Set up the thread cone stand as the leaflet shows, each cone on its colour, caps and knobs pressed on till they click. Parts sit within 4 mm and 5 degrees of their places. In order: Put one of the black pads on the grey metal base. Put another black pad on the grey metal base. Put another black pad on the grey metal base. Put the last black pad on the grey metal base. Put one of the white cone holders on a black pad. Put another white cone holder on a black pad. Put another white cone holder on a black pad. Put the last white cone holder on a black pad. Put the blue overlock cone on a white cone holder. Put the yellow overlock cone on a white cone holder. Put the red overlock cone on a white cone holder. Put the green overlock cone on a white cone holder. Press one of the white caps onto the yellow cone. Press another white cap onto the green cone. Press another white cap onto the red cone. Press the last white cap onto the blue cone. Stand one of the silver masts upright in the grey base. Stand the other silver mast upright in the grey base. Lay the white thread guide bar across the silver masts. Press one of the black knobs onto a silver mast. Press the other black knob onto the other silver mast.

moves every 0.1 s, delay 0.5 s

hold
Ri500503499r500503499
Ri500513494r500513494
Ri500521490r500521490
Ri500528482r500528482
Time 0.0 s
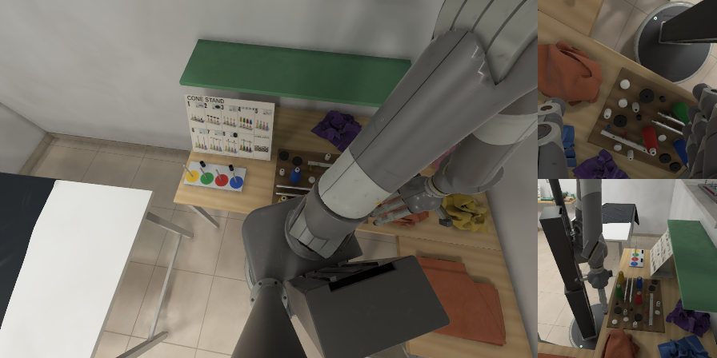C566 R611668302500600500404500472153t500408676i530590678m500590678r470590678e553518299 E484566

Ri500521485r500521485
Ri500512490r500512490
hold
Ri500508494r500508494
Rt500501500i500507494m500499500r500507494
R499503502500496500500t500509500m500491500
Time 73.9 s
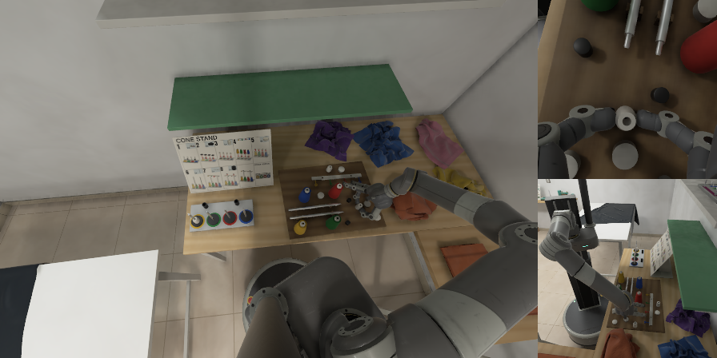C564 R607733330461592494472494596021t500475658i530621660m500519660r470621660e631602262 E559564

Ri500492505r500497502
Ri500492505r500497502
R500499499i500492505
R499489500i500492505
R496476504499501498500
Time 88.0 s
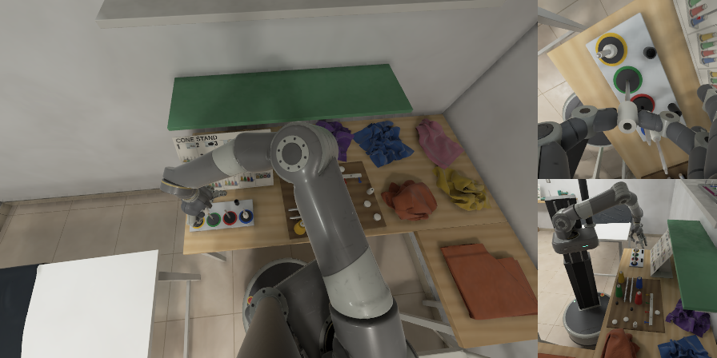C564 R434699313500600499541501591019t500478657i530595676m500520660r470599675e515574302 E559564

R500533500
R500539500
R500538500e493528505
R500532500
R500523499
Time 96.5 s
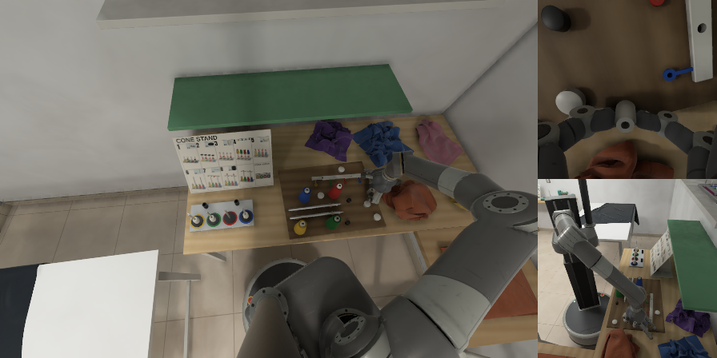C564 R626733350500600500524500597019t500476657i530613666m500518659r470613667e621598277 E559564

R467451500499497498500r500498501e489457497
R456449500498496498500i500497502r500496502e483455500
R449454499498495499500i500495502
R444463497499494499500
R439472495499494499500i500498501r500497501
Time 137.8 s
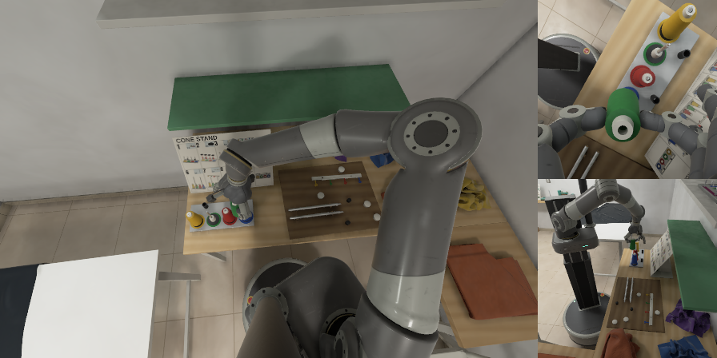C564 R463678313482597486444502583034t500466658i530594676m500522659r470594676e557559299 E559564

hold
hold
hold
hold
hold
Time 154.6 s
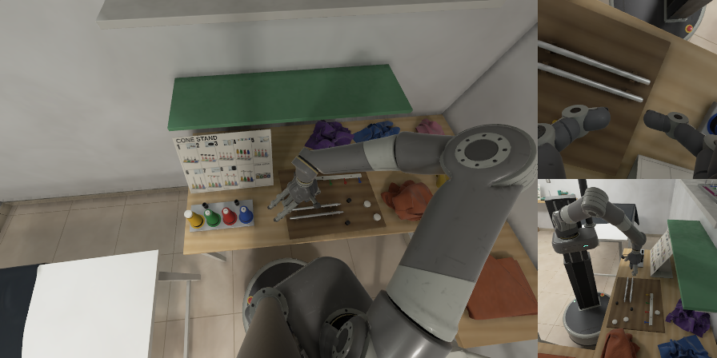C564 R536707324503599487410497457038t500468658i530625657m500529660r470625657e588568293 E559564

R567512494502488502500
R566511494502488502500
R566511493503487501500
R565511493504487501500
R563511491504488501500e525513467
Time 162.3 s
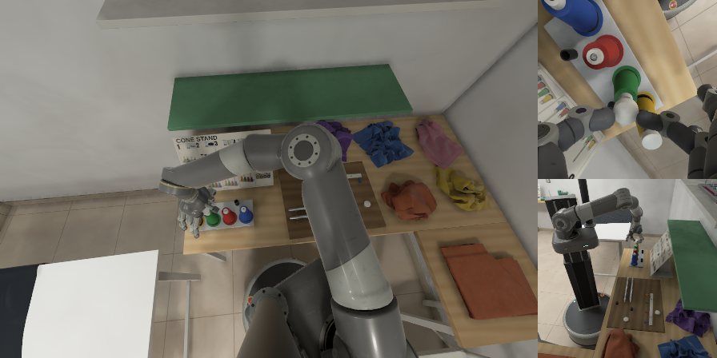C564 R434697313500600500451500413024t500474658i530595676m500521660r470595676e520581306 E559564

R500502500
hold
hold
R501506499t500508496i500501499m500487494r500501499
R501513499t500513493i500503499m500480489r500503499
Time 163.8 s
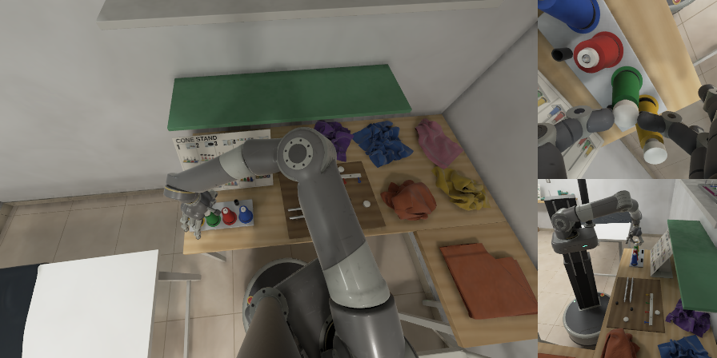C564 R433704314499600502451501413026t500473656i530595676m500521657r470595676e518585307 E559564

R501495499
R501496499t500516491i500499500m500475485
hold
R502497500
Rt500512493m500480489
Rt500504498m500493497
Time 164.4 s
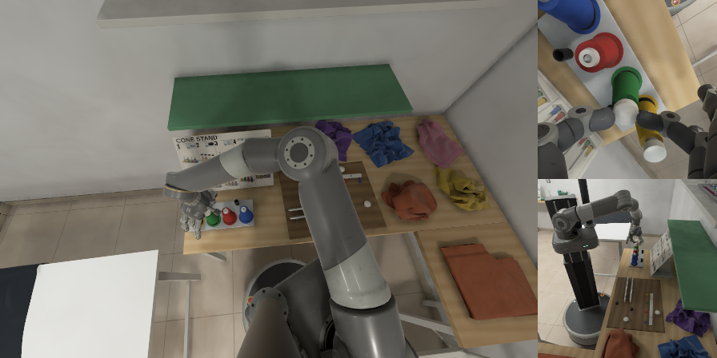C564 R434703313499600501452500413024t500474658i530595676m500521660r470595676e519583306 E559564

Rt500499500m500501500
Rt500497500m500502500
R501498500t500496500m500504500
Rt500494500m500505500
Ri500514493m500507500r500514492
Rt500498499i500517491m500505499r500520489
Ri500521488r500522486
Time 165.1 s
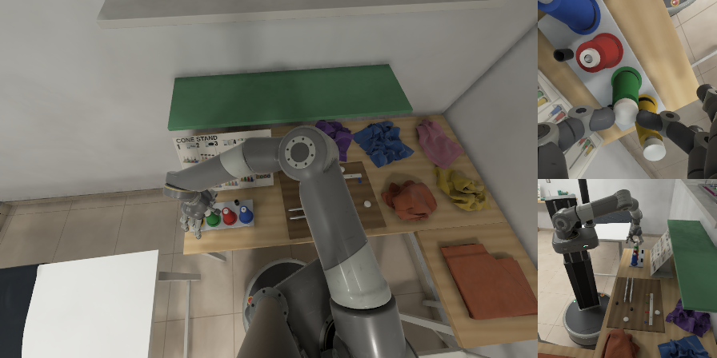C564 R434703313499600500451500413024t500474659i530594676m500521661r470595676e519583306 E559564

Ri500519487r500517488
R500498500m500501500r500511491
R505489500i500509493m500501500e508496501
R514481502499499500500e517489501
R534484507498499499500r500502498e530484501
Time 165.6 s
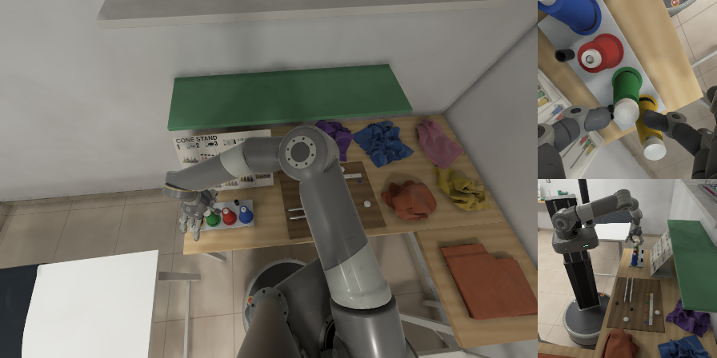C564 R434702313499600501451500413036t500469658i530607670m500528661r470610668e520583306 E559564

R552491510498499498500i500501499e542484502
R563499512498499498500e549487502
R566505512498498498500e549490500
R566510511498498498500e547494498
R566510511498499498500e545495495
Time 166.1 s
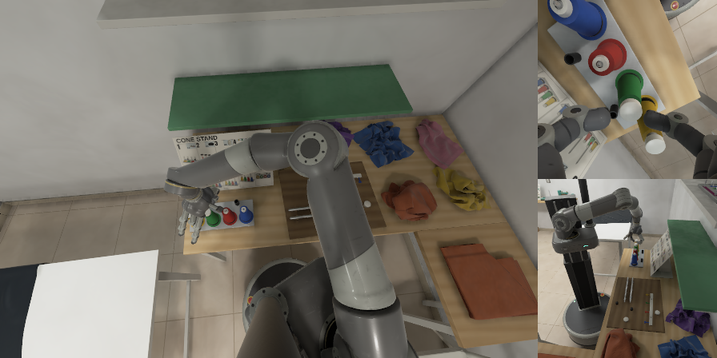C564 R439697314499600500452500412038t500469657i530624657m500529660r470623658e523580306 E559564

R567510512498499498500e544495493
R567511511498499498500e543495491
R566512510e542498490
R565512510499499499500e541499488
R566511510499499499500e540498485
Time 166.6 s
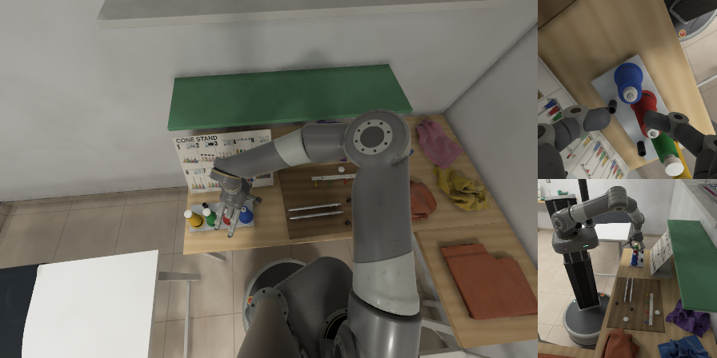C564 R474698320502600497455498411038t500469657i530625657m500529660r470624657e549573307 E559564

R567511509499499499500e539499483
R566511508e538500482
R567512507500499500500e538501480
R567512506e536502479
R567511506501500501500e534503478
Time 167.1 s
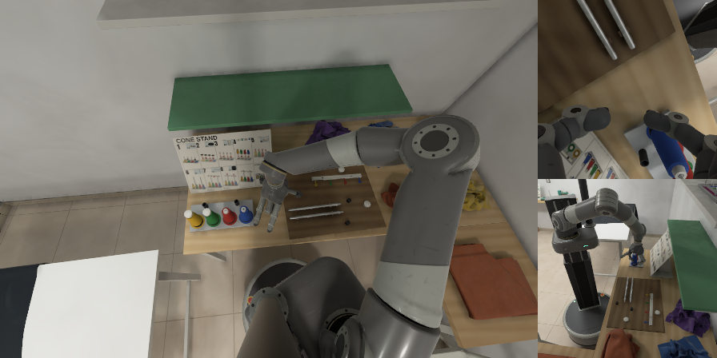C564 R511705326504600494457497410038t500469657i530625657m500529660r470624657e574571301 E559564

R567510506e533504477
R567511504501500501500e532506476
R567511503501500501500e530509476
R566511503501500501500e529510475
R567510502502500501500e527511475
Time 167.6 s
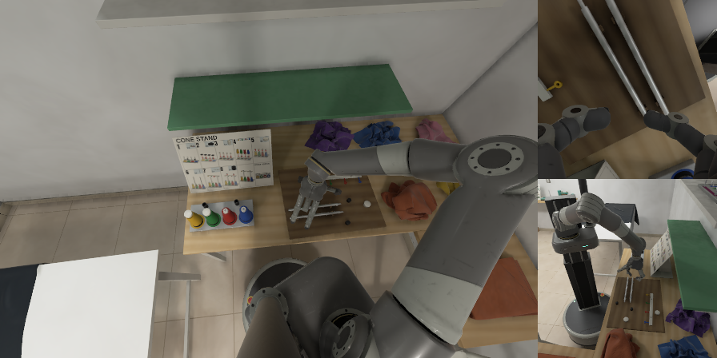C564 R548711331504600494459496409038t500469657i530625657m500529660r470624657e596572291 E559564

R567510501503500500500e525511475
R565510500503500500500e523513476
R561509500503500500500
R547507499502500500500
R531504499502500500500
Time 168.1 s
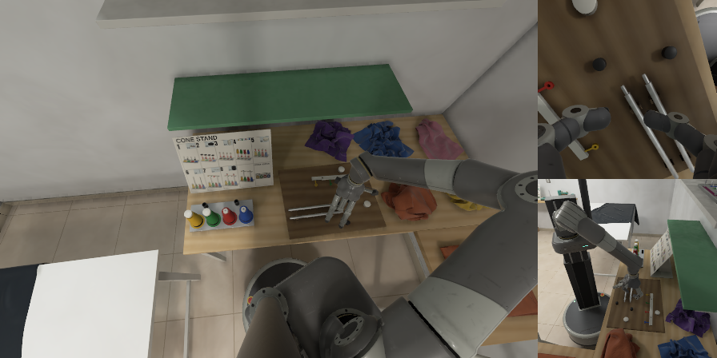C564 R585717333501600495459496409038t500469657i530625657m500529660r470624657e614576277 E559564

R514502500
hold
R500500501
hold
R500502500
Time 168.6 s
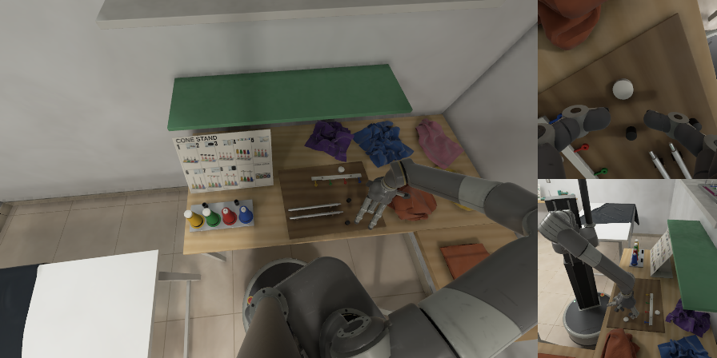C564 R616722333500600499459499409038t500469657i530625657m500529660r470624657e625583265 E559564

R499513499
R498525500
R499527500
R500521499
R500510500500500500500
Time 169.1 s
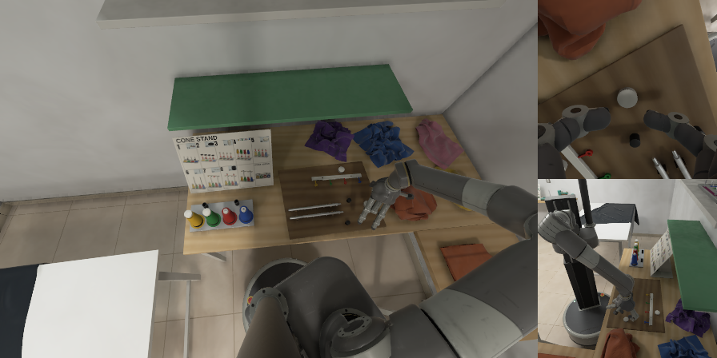C564 R619723333500600500459500409038t500469657i530625657m500529660r470624657e627584263 E559564

hold
R499500500
Rt500504500m500496500
R500500499t500512500m500488500
Rm500488500
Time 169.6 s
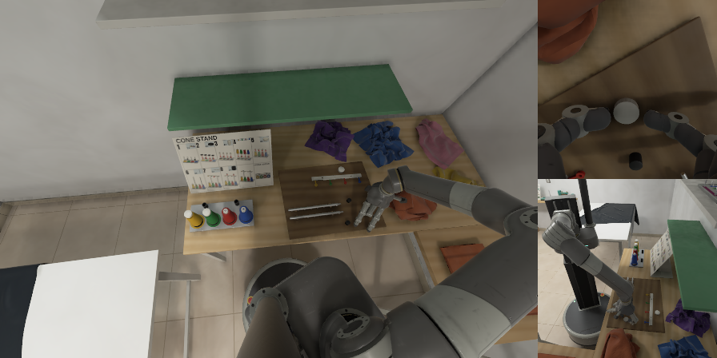C564 R618734333500600500459500409038t500469657i530625657m500529660r470625657e627591266 E559564

Rt500510500m500490500
Rt500497499m500498498
Rt500499498i500497503m500494496r500496503
Rt500501496i500493506m500490494r500493506
Rt500504497i500493506r500492506
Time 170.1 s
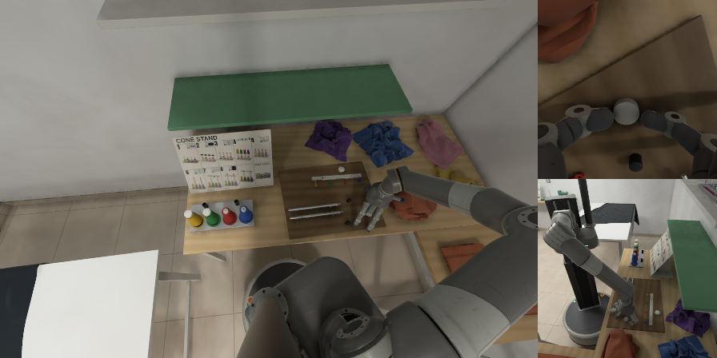C564 R618734333500600500459500409026t500474658i530625657m500523660r470625657e627592267 E559564

Rt500507497i500492506m500491497r500492506
Ri500492506r500492506
Ri500492506r500492505
Ri500492505r500492505
Ri500492505r500492505
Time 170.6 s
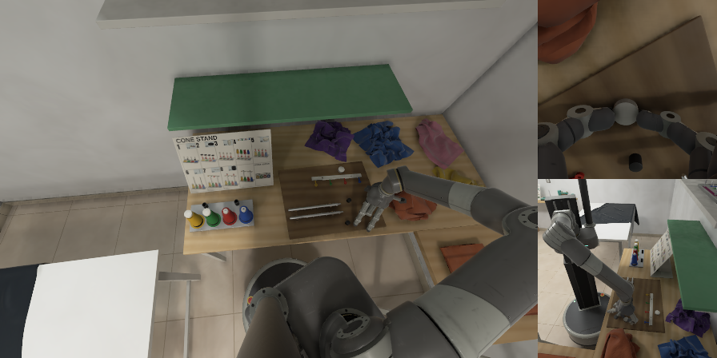C564 R618734333500600500459500409024t500473658i530621660m500520659r470620660e627592267 E559564

Ri500492505r500493504
Ri500492505r500493504
R500498501i500492505m500490496r500493504
R500494501e502498496
R494486501i500495502r500494503
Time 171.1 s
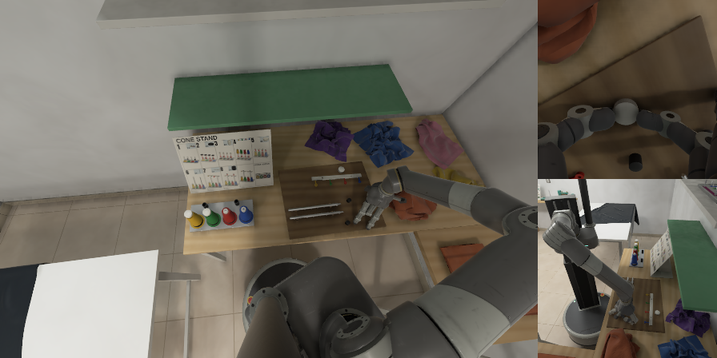C564 R618734333500600500459500409024t500474658i530609669m500521660r470609668e627592267 E559564

R484476500500500499500r500494503
R468471501i500499500r500495503
R450475501499500499500i500496502
R440481500498500499500
R437484499498499499500e477484522
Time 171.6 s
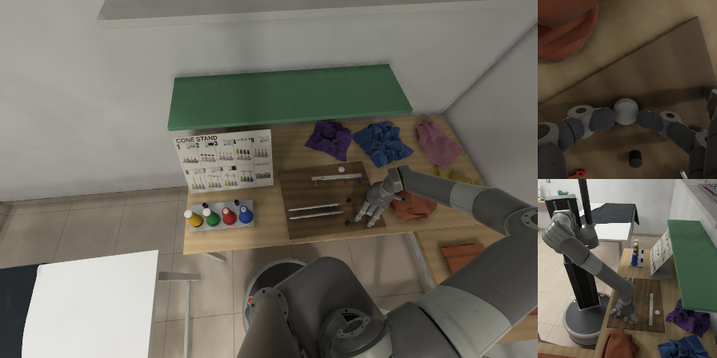C564 R618732333500600499459499409024t500474658i530601674m500521660r470601673e627591266 E559564

R436486498498499499500e477487521
R436487497e474490523
R436487497499500500500e472490523
R437487496499499500500e472492522
R437487496499499500500e471494522
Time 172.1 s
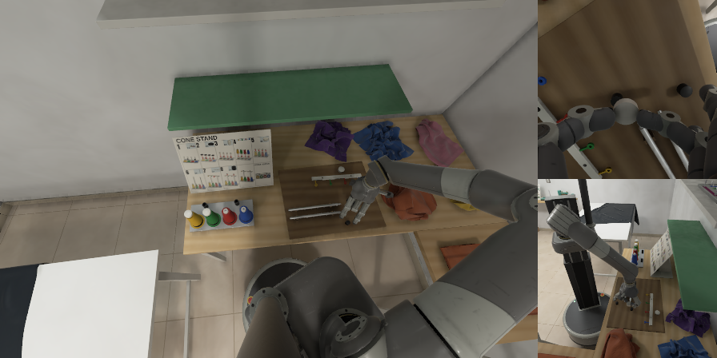C564 R594719333502600498459499409024t500474658i530596676m500521660r470595676e619578271 E559564

R436487495499500500500e469496522
R436488494e468496521
R437488493e467497520
R437486493500499500500e466498519
R437486492e464499518
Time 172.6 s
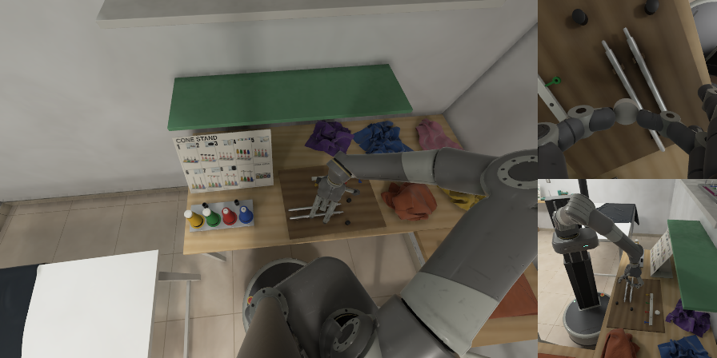C564 R558711331504600497461498408024t500474658i530596676m500521660r470595676e605571283 E559564

R437487491e463500516
R437487491501501501500e462502515
R437487490e462501513
R437487489501500501500e460502512
R438489489501500501500
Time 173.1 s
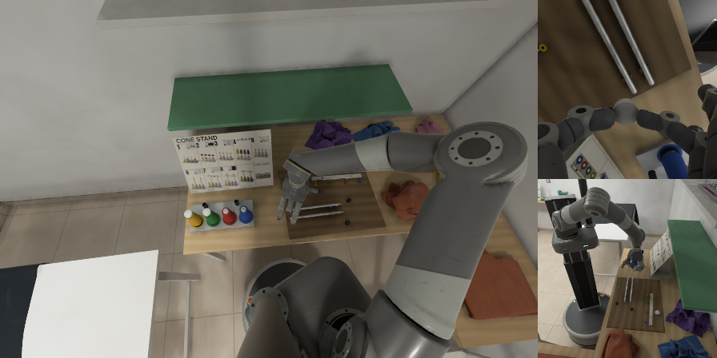C564 R523704328505600496461498408024t500474658i530596676m500521660r470595676e586569295 E559564

R437491488501500502500
R439496487501500502500
R440502487501500503500e458514508
R449505489e465515506
R465505492501500502500e474511503
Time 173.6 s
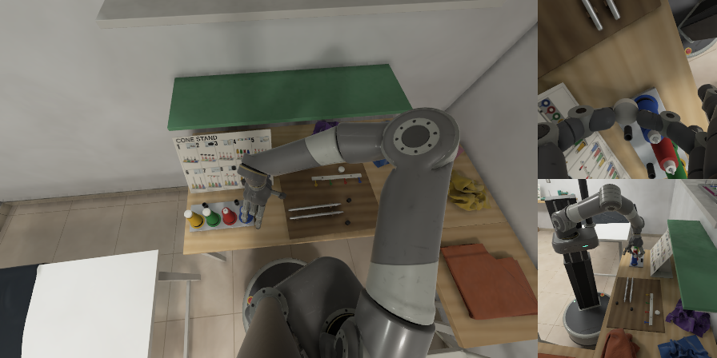C564 R488697322504600498460499408024t500474658i530596676m500521660r470595676e564569303 E559564

R481502496e486506501
R493500498501500501500e496503501
R499500500e500502501
Re501500500
hold
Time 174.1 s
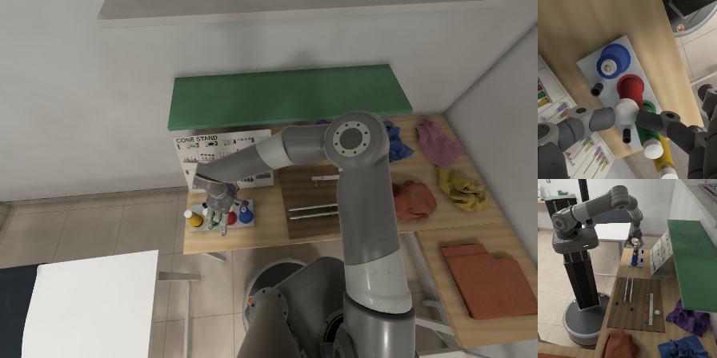C564 R457697315501600499460499409024t500474658i530596676m500521660r470595676e540574307 E559564

hold
R500505500500500501500
R500511500
R501511500500500501500
R501508500
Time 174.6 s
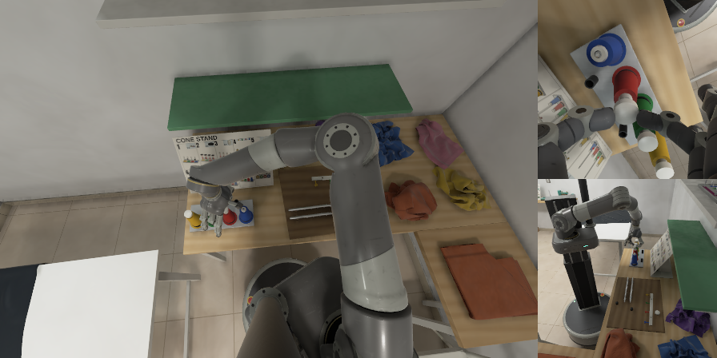C564 R453697315500600500459500409024t500474658i530596676m500521660r470595676e536576307 E559564

R501504500
hold
hold
R500506500t500510495i500502499m500484492r500503499
R500512500t500515492m500477487
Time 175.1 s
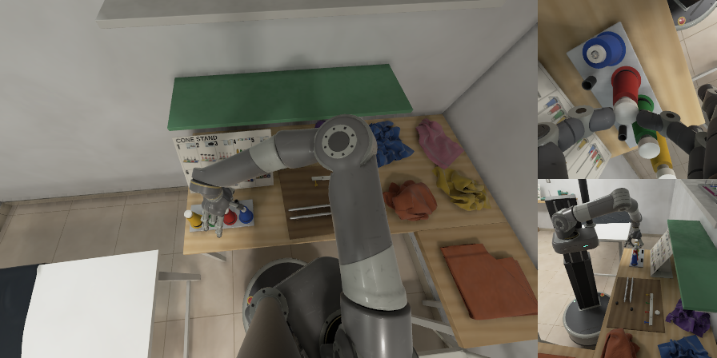C564 R453701315499600500459499409024t500474658i530596676m500521660r470595676e536578308 E559564

R501516500t500516492i500501499r500501499
R501521500i500499500m500475487r500499500
R501520500t500515494m500475488r500498501
Rm500475490r500498501
hold
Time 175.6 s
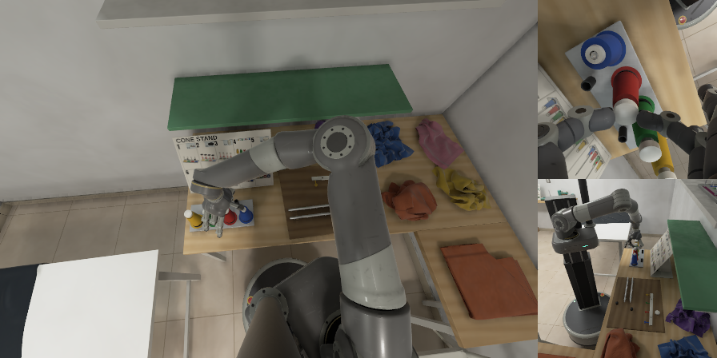C564 R453703315498600500459500409024t500474657i530596676m500521659r470597676e536579308 E559564

hold
R501511500
R501504500
R501499500
R501494500
R501495500i500499500m500476487
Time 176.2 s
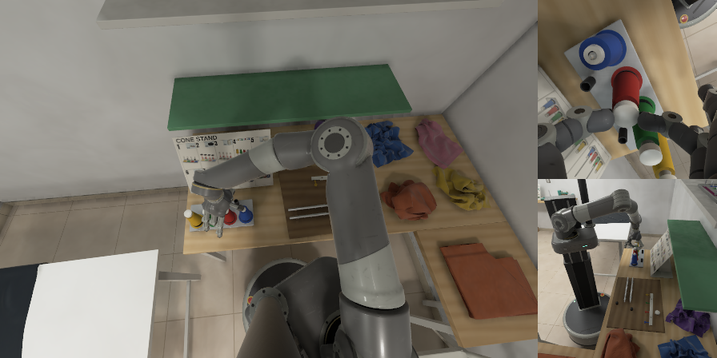C564 R452704316498600501460500409025t500473655i530596676m500522656r470595676e534580309 E559564

Rt500516491m500476485
hold
R501497500m500475485
Rt500512493m500481489
Rt500504498m500493497
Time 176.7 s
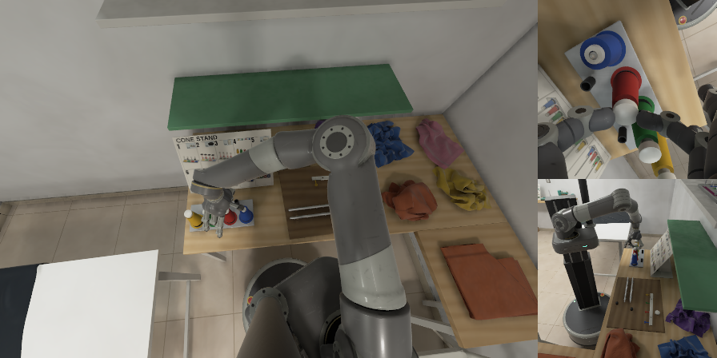C564 R453702315499600500460500408023t500474658i530595676m500520660r470595676e536578308 E559564

Rt500499500m500501500
Rt500498500m500502500
Rt500496500m500504500
Rt500494500m500505500
Ri500514493m500507500r500515492
Rt500497499i500520489r500517491
Rm500503499r500521487
Rt500501500i500518488r500516489
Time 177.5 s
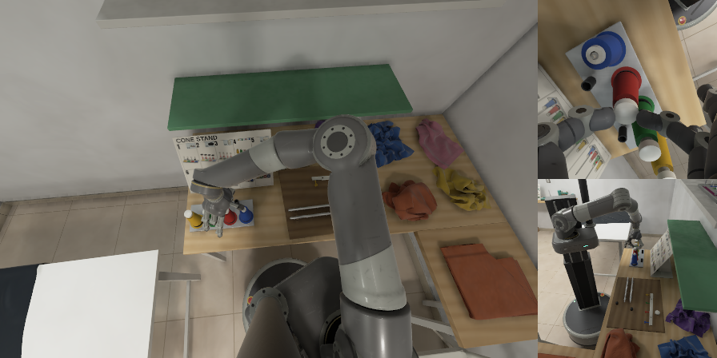C564 R453702315499600500460500409024t500474658i530594676m500521661r470595676e536578308 E559564

R500498500t500499500i500512491m500501499r500513490
R503490502500501500500i500509493r500509493e506496499
R509482505500503500500i500503497m500501500e513491498
R525483513499507500500i500504496e525488497
R541489522499511500500e535490497
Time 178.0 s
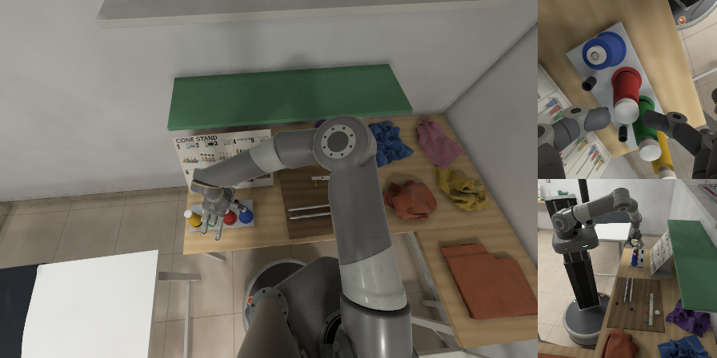C564 R453702315499600500459499409037t500469658i530611667m500528661r470610668e536577308 E559564

R551498528499513499500i500505496r500501499e540494497
R555504530499514499500e540498496
R556509529499514500500
R556511529499515500500i500501499
R556512529500515499500r500502498
